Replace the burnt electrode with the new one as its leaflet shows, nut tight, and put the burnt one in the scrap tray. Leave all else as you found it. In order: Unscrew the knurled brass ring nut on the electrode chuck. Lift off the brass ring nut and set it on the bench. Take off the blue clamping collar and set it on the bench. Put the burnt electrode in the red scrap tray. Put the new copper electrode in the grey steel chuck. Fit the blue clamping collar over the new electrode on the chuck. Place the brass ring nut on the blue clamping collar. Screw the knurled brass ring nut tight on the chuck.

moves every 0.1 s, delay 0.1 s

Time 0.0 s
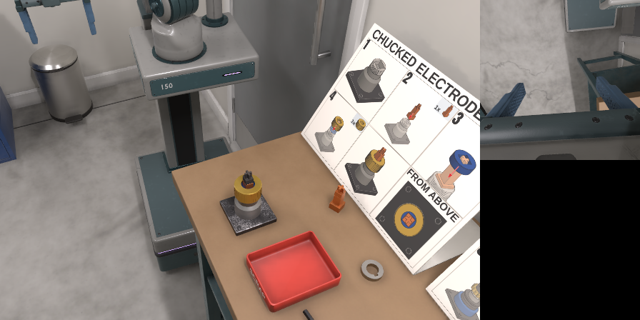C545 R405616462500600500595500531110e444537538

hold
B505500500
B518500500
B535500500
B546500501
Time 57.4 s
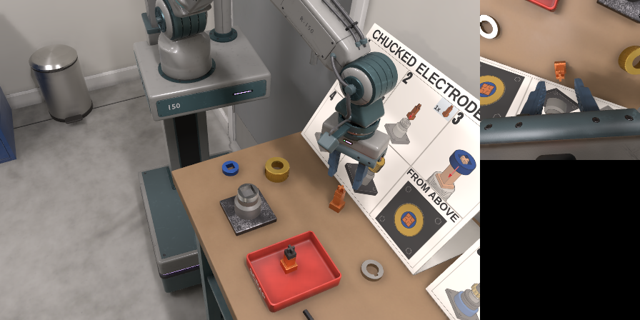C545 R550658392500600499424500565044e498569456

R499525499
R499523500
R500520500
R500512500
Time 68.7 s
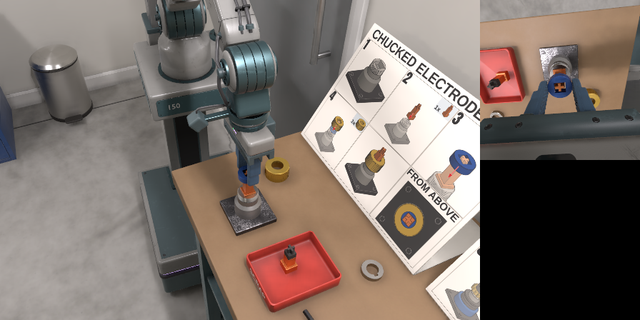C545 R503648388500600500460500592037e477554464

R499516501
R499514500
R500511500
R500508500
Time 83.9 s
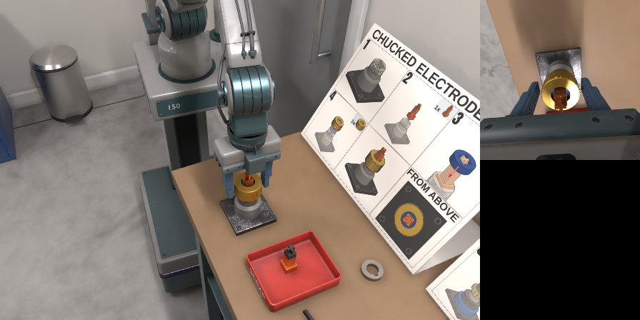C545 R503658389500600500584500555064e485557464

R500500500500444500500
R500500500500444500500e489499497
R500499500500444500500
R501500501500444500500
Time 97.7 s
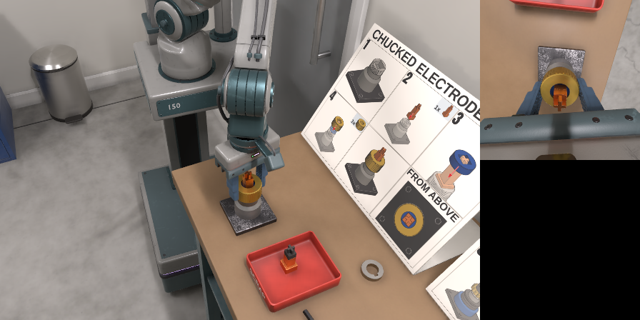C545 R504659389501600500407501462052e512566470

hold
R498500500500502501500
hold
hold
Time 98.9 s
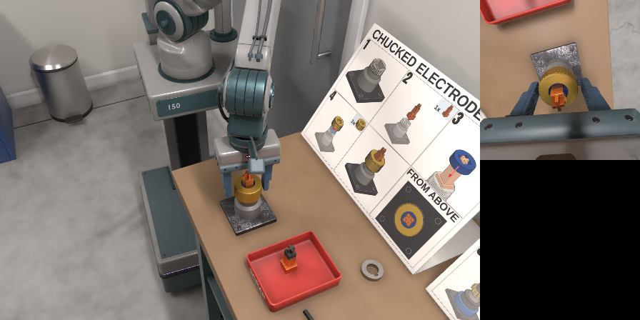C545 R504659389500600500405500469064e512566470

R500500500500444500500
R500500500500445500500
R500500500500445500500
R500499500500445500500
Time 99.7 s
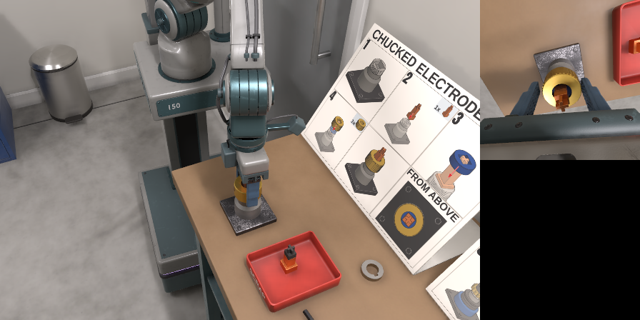C545 R503659389500600500545500411064e496559467

R500500500500445500500
R500500500500445500500
R500499500500444500500
R500499500500444500500
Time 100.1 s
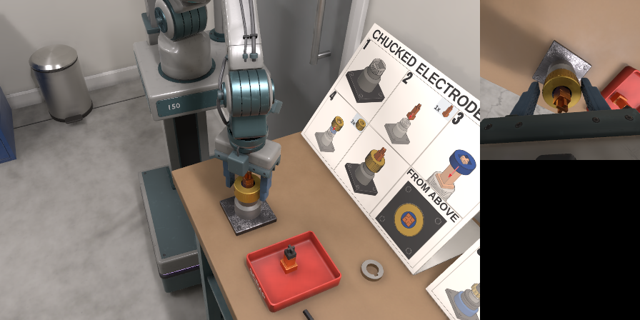C545 R503659389500600500592500461064e491558465

R500500500500445500500
R500500500500445500500
R500500500500445500500
R500500500500445500500
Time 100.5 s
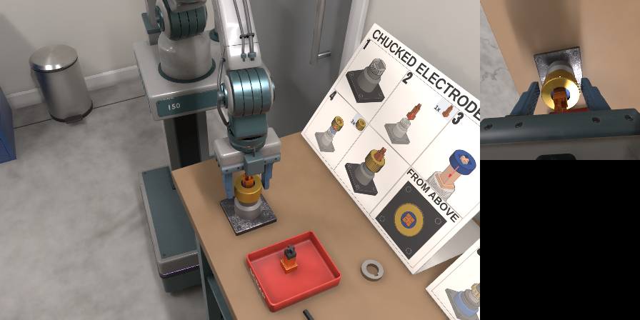C545 R503659389500600500591500541064e485557463

R500500500500444500500
R500500500500444500500
R500500500500445500500
R500500500500445500500e490501497
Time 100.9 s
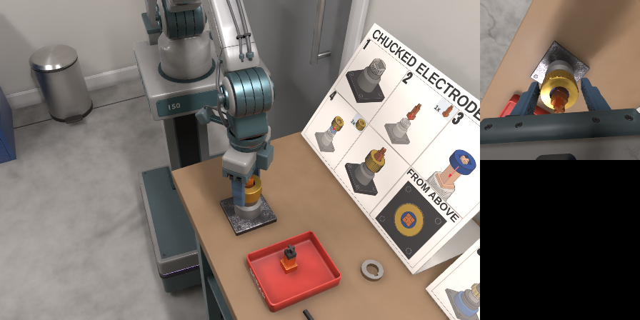C545 R503659389500600500533500594064e478557461

R500499500499445500500
R500500500499444500500
R500500500500444500500
R500500500500445500500
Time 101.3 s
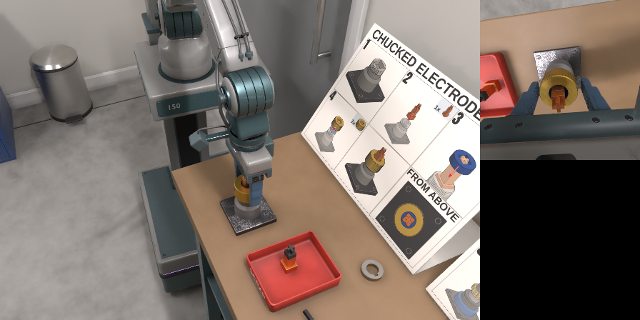C545 R503659389500600500454500589064e473557460

R501500500500445500500
R500500501499445500500
R500500500499445500500
R500500500500445500500
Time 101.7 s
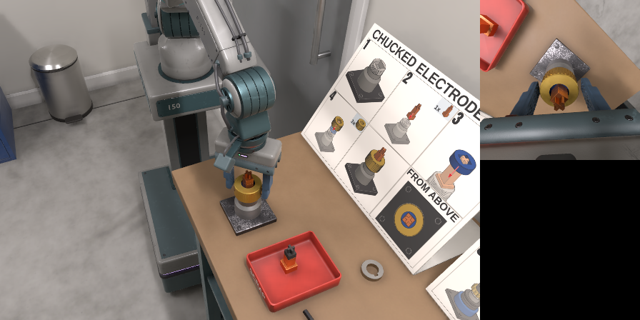C545 R503659389500600500402500518064e466559457

R500500500500448500500
R500500500500467500500
R500499500500488500500
R500499500500498500500
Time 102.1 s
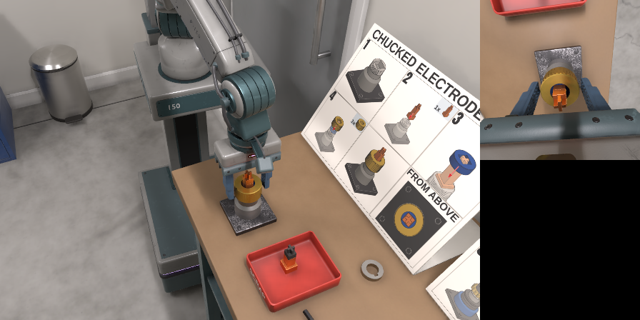C545 R503659389500600500408500461064e462560455

R500500500500500500473
hold
hold
hold
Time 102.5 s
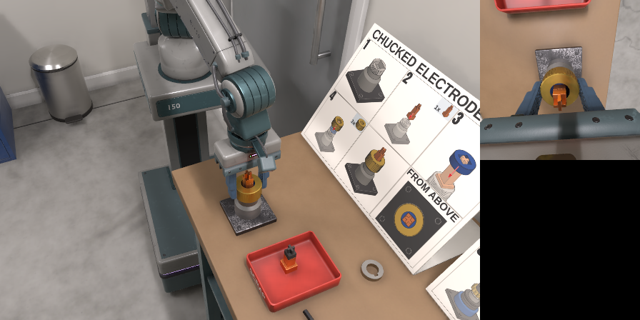C545 R503659389500600500409500459053e462560455

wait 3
R500500500500522500500
R500500500500543500500
R500501500500552500500
R500501500500553500500
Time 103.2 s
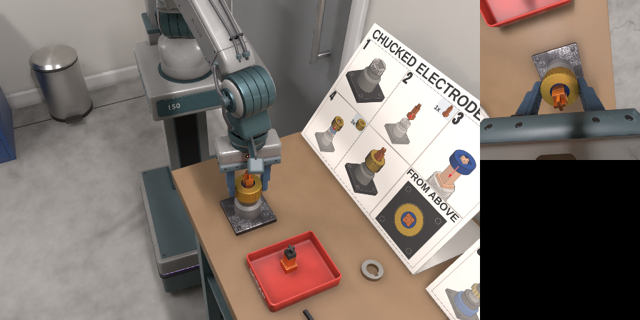C545 R503659389500600500400500498053e465559456

R499501500500553500500
R499501500500553500500
R499501500500553500500
R498501501500553500500
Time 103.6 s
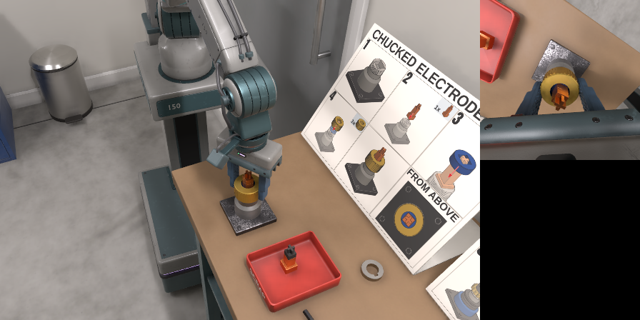C545 R504659389500600500421500561053e470558458

R498501501500553500500
R498501501500553500500
R498501502500553500500
R497501502500553500500
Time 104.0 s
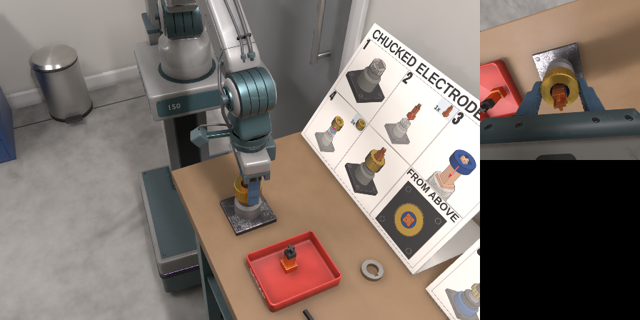C545 R504659388500600500486500599053e476557460

R497501502500553500500
R497501503500553500500
R497501503500553500500
R497501504501553500500
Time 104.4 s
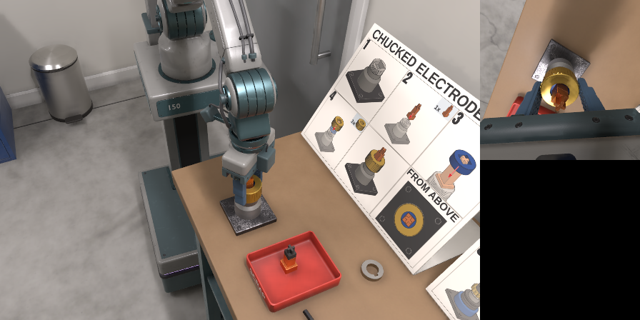C545 R504659388500600499567500574053e482557462

R497501504501553500500
R497501504501553500500
R498501504501553500500
R498501505501553500500
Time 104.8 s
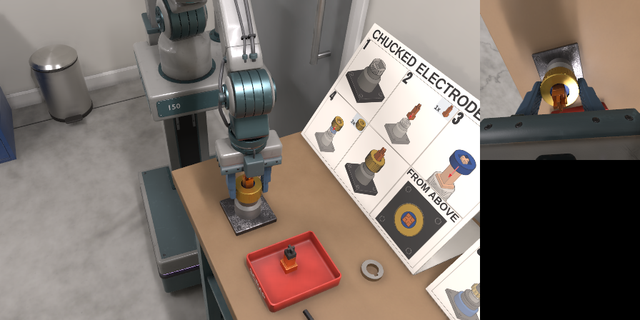C545 R504659388500600499600500506053e488558464

R498501505501553500500
R498501504501552499500
R499501504501552499500
R499501504500553499500
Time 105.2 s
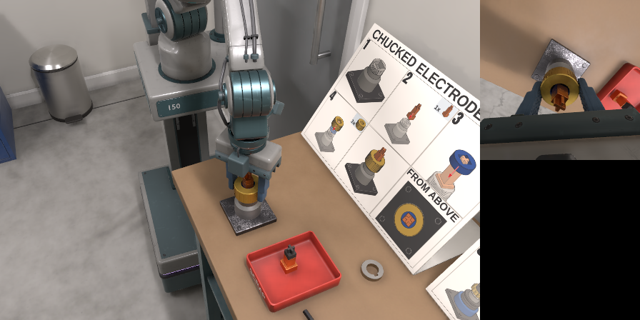C545 R504659388500600500582500442053e492558465

R499501504500553499500
R499501504500553500500
R499501503500553500500
R499501503500551500500
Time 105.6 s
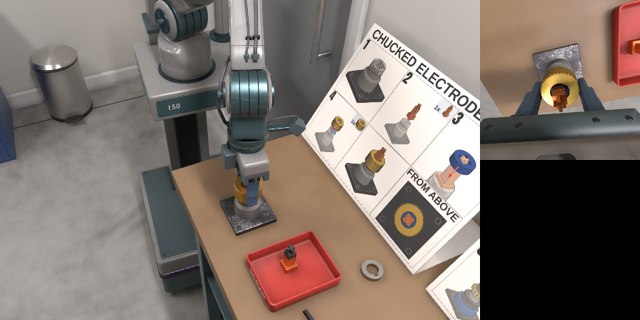C545 R503659388500600500508500400053e500561467

R499501503500544500500
R499501502500536500500
R499501502500527500500
R499501502500519500500
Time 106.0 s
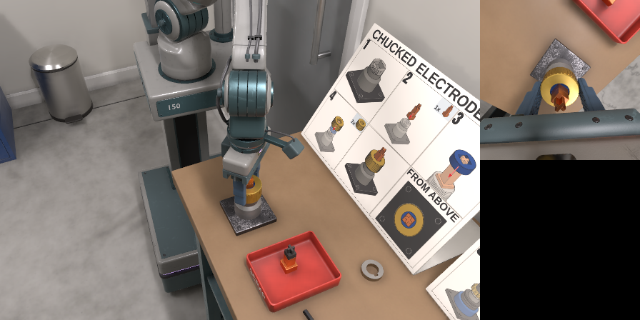C545 R504659389500600500454500411053e503562468

R499501502500510500500
hold
R499501502500501500500
hold
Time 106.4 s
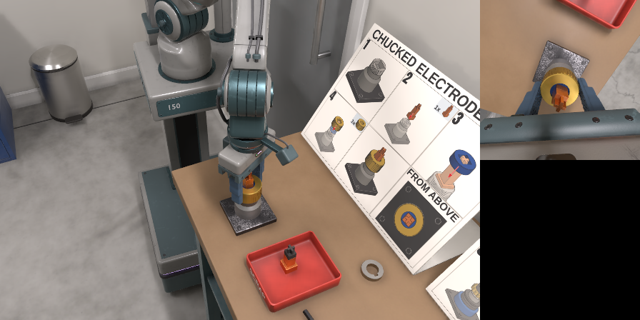C545 R504659389500600500439500420053e505563469

R499501502500502500500
R499501501500513500500
R499501501500522500500
R499501501500518500500
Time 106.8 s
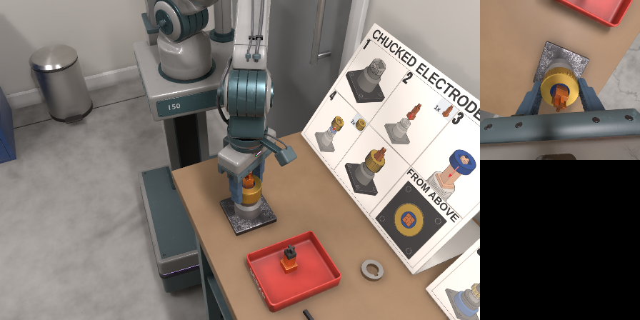C545 R504659389501600500431500428053e506563469

hold
hold
hold
R499501500500508501500
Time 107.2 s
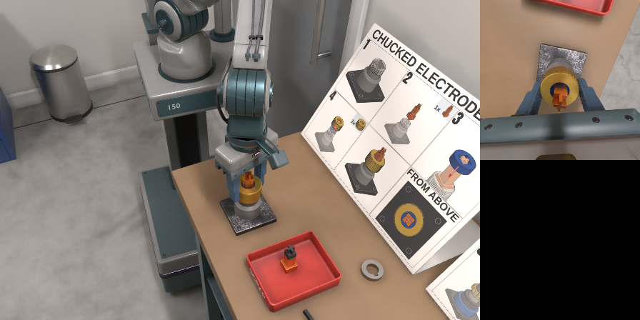C545 R504659389501600500423500436053e507564469

R499501500500514501500
R500501500500512500500
hold
hold
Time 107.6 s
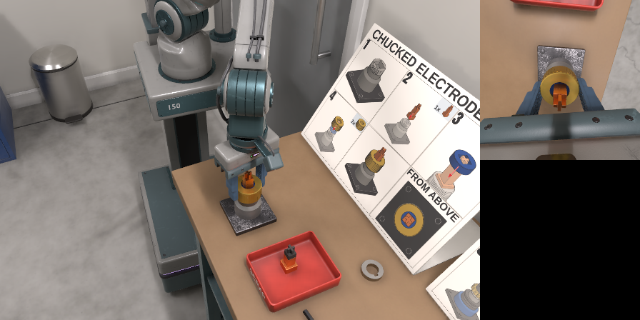C545 R504659389501600500415501447052e508564469

R499501499500519501500
R499501499500535500500
R499501499499528500500
hold
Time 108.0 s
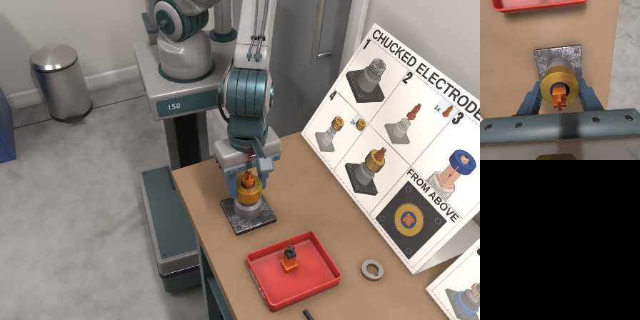C545 R504659390500600500404500471052e511566470

hold
R499501497500505501500
hold
hold
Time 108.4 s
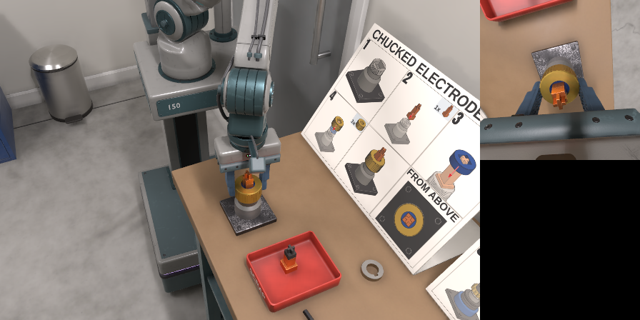C545 R504659390500600500403500475053e511566470

R500501499500500500500
hold
hold
hold
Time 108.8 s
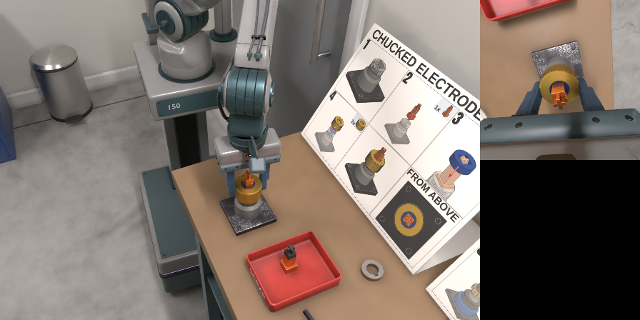C545 R504659390500600500403500474053e511566470

R500500500
hold
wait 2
R500500499500500500532
hold
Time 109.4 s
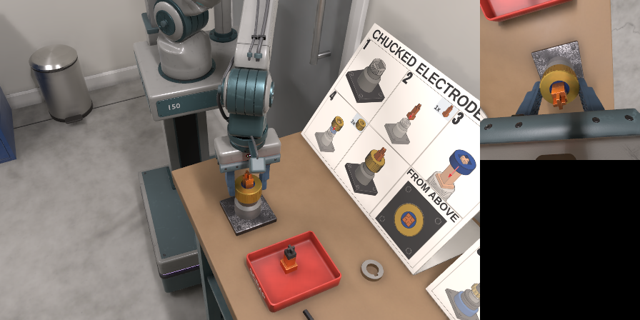C545 R504659390500600500403500474053e511566470

R500500500
hold
hold
R499495499500503500500
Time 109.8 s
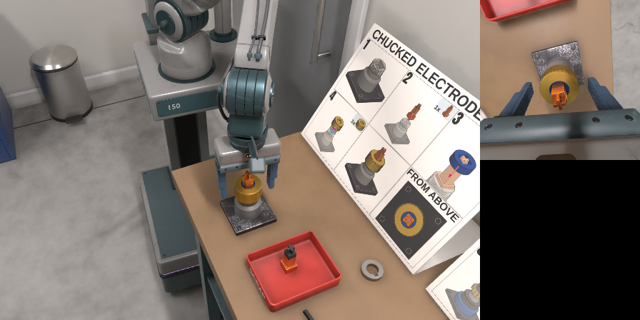C545 R504659390500600500403500474085e511566470

R499486498499504500500
R499473497
R500460499500501500500
R500453499
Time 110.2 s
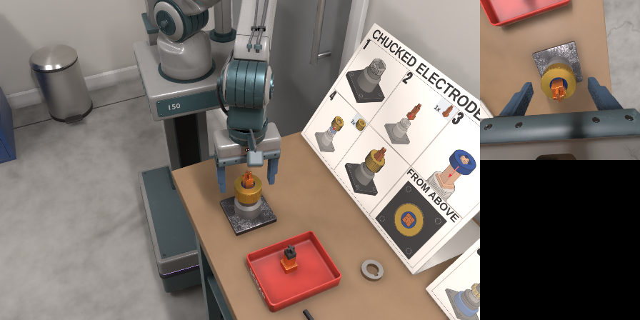C545 R504653389500600499403500478085e510564472

R500451500
R500459500
R500469500
R501483499
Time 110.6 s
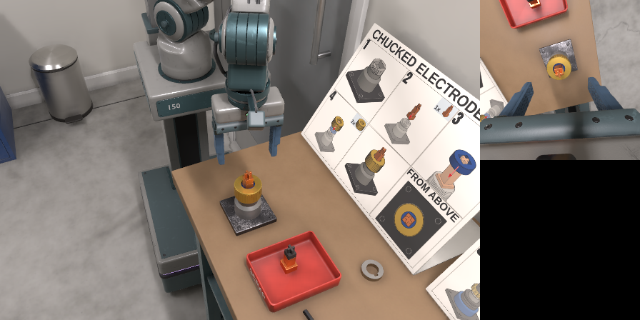C545 R504632389500600500402500478085e505558476

R500493499
hold
hold
hold
